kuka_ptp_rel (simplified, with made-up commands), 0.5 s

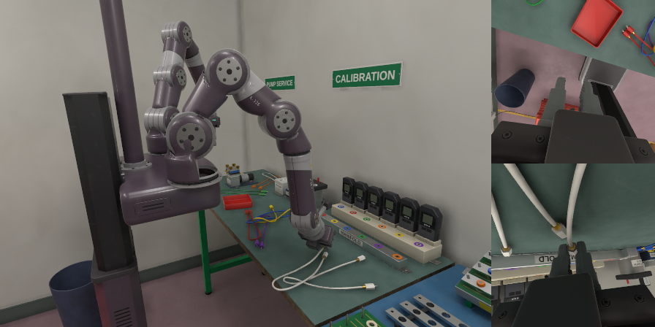R joints 14 35 86 53 -49 -40 -173, 465 -180 39, 61 35 -71, -49 87 0, 12. L joints 42 23 -12 135 1 33 -37, 294 395 307, 1 0 -100, 10 -99 0, 23. Torso joints 818. Base. Camera -95 -831 533, 40 88 -25, 90 -42 -5

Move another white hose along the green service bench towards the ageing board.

R: PTP_REL {A1 0.04, A2 3.48, A3 -0.39, A4 -2.56, A5 0.41, A6 -0.35, A7 -0.60}
R: GRIP(0.0)
L: PTP_REL {A1 -0.09, A2 -0.04, A3 -0.02, A4 -0.01, A5 -0.04, A6 0.07, A7 0.12}
